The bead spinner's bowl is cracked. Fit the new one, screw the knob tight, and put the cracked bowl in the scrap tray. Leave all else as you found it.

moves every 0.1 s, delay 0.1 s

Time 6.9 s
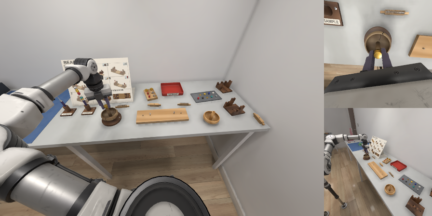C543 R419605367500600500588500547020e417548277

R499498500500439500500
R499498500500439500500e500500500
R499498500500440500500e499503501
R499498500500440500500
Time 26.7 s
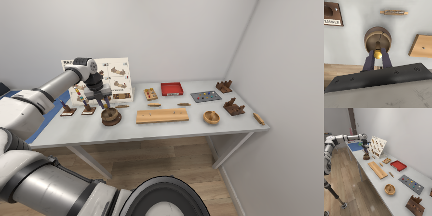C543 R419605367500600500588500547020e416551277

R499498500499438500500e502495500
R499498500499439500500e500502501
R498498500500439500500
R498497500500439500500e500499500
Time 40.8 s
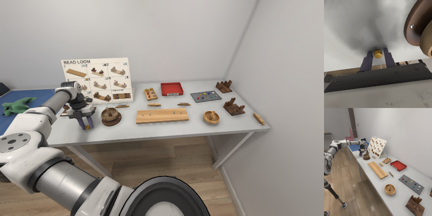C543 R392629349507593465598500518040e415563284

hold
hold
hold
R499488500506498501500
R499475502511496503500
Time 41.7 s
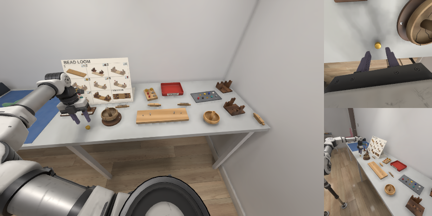C543 R391616350504599484597500525043e413555272

R509468507517493505500
R515475509516492505500
R522483511515491506500e499499474
R529490513515491506500e497506478
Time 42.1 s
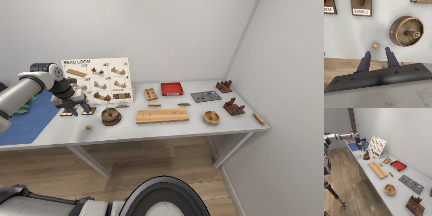C543 R395602353497600508594500535043e413548259

R536498515515490507500
R540503516514490507500
R540506515512491507500e498506497
R535506514510492506500e496511504
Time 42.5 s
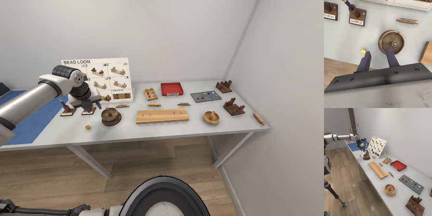C543 R411601360483594530587500549043e413548252

R527505511508493504500
R520503508506495503500
R510502504
R504501501501499501500
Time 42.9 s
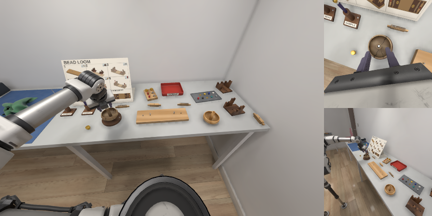C543 R421602363475589538583500556043e412550254

hold
R500500500
R499502501
R497509504
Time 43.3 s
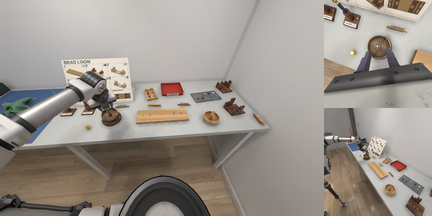C543 R422602364474589538582500557043e413549254

R494516508
R493521511
R493522511
R495518508
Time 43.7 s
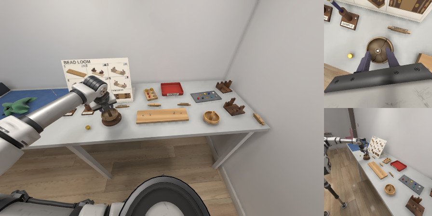C543 R420609367474589538582500557043e412552257

R496513506500500500466
R497507503
R498504502
hold
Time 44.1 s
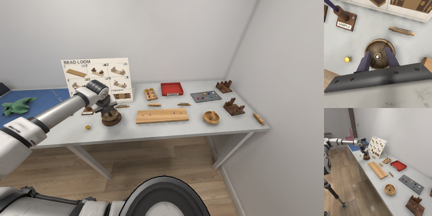C543 R418614369474589538582500557040e411556260

R500500500
hold
hold
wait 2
R500485499
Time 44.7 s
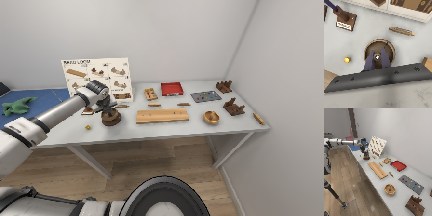C543 R418614370474589538582500557017e411556260

R500470499
R500455499
R501449501
R509448506500502500500e505487508
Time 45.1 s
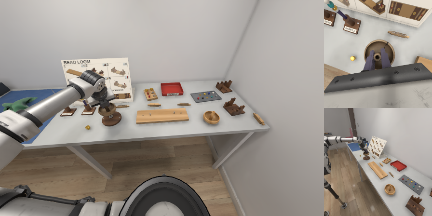C543 R418604370474589538582500557017e412551259

R518456514500504500500e503498519
R530475525500506500500
R539491534500508500500
R545499537500509500500
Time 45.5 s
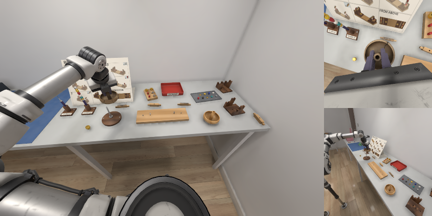C543 R425586375476589539585500553017e414547266

R546501537500510500500
R545501537501510500500
R545501537501509500500
R545501537501509500500
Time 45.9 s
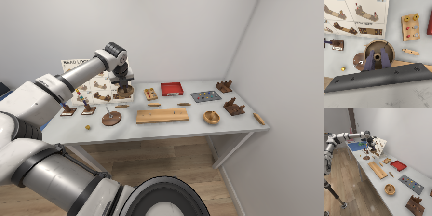C543 R446586392482589542592500539017e419547283

R545501537500509500500
R545500536500509500500
R545500536500509500500
R545500536501509500500
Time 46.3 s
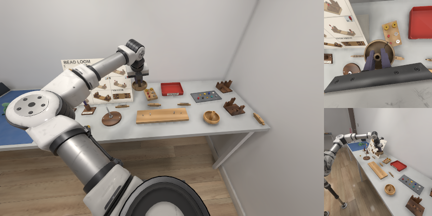C543 R465587407487589544596500527017e429547301

R545501537501509500500
R545501537501510500500
R545500536501510499500
R545500536501509499500
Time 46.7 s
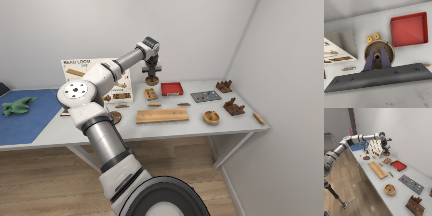C543 R484587422494589545599500514017e442549316

R545500536500509500500
R546501537500509500500
R545503536501509500500
R542511535501509500500
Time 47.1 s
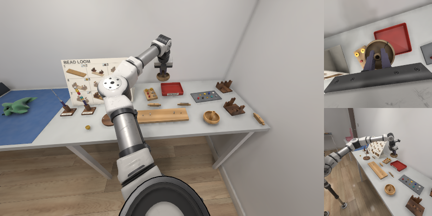C543 R503587437500589545600500501017e460552330

R538521531501508500500
R528531523501505500500
R516537514501503500500
R506534507
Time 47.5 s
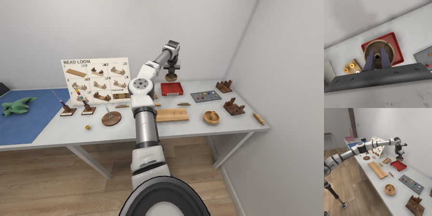C543 R517595447504589546600500491017e480559339

R502527503
R500515501
hold
hold
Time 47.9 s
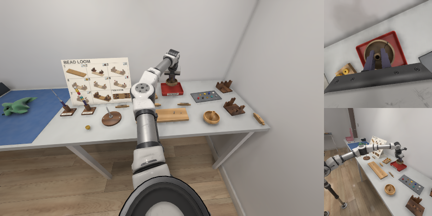C543 R518607450505589546600500490017e480564340

hold
R500511498
R501521496
R500528497
R500526499
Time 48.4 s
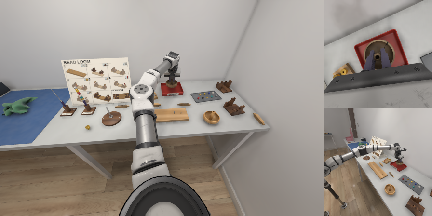C543 R518611449505589546600500490017e478566340

R500521499
R500514500
R500507500
hold
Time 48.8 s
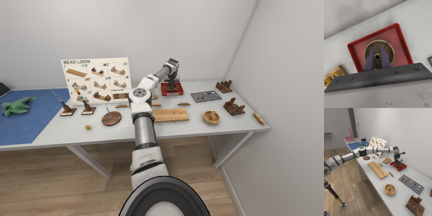C543 R518619448505589546600500490017e477570340

hold
R500501501500500500500
hold
hold
R500501500
R500500500
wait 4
R500500500500500500525
hold
hold
hold
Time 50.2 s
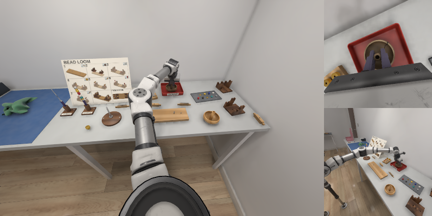C543 R518619449505588547599500490017e477570340

hold
hold
hold
hold
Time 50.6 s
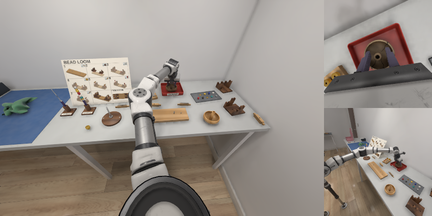C543 R518619449505588547599500490042e477570340

R500495496
R499485490499500500500
R498471483
R499460478
R501457471500501500500
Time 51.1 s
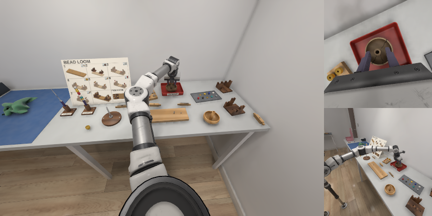C543 R518613445505589546599500490042e473566338

R507459465499503500500
R515469460498505500500
R524482456498507500500
R529493453498508500500
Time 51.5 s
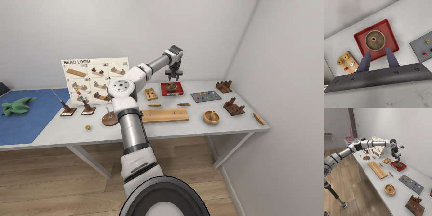C543 R521597431506589545599500486042e464556333

R532498453497508500500
R533500453497509500500
R534502453497509501500
R533501453498509501500
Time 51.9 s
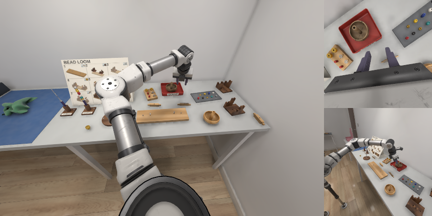C543 R531595414510590542597500477042e458552329

R533501453497509501500
R533501453497509500500
R533501453497509500500
R532501453498509501500
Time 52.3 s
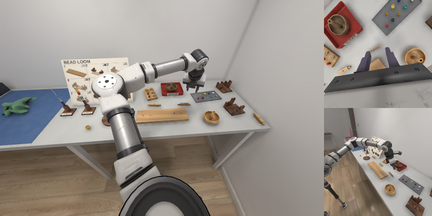C543 R547596392515591538593500463042e458549328

R532501453498509501500
R533502454498509501500
R533504455497508501500e516501508
R531510461498507501500e518516514
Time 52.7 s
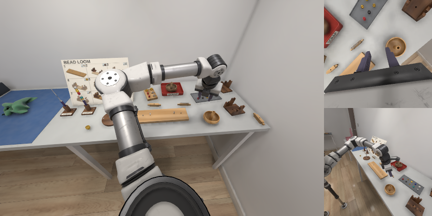C543 R560596373518593533587500452042e462546329

R527520473498506500500e517524516
R520527487499504500500
R512526498499502500500
R506518502
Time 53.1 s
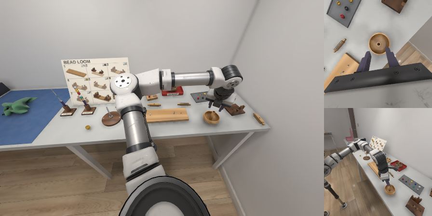C543 R571603361520593530583500444042e469553334

R502509502
hold
R500500500
hold
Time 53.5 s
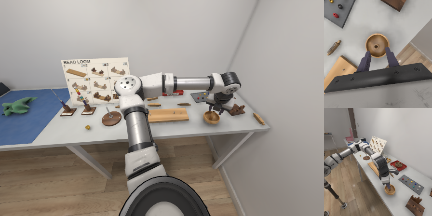C543 R573608361520594529583500444042e471555335

R501504503
R502513507
R503521510
R504523511
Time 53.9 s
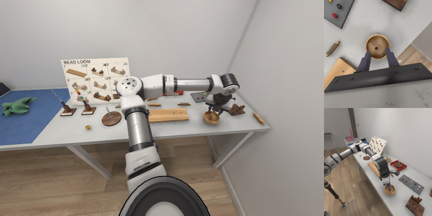C543 R573610362520594529583499444042e471556336

R504521508
R504517506
R502511504500500500466
R501506502
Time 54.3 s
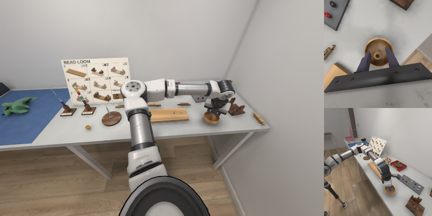C543 R575619366520594529583499444042e473561337

hold
hold
R500500500
hold
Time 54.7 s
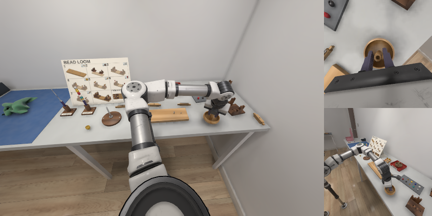C543 R575621366520594529583499444020e474562338

hold
hold
hold
R500486500500498500500
R500471500500496500500
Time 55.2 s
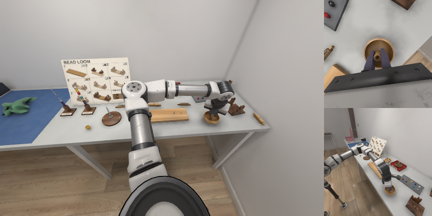C543 R575621367520594529583500444017e474562338

R499456500500494500500
R497449500500492500500
R489447500500490501500
R479450500500488501500
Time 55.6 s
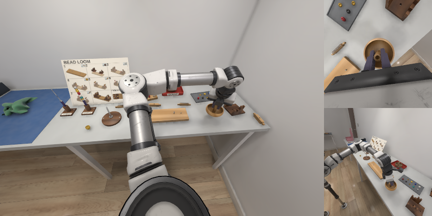C543 R574602366517594531588499452017e474553336

R465461501500487500500e478491489
R453473501500487500500e468506490
R446487502500488500500e461508486
R443495501500489501500e457503480
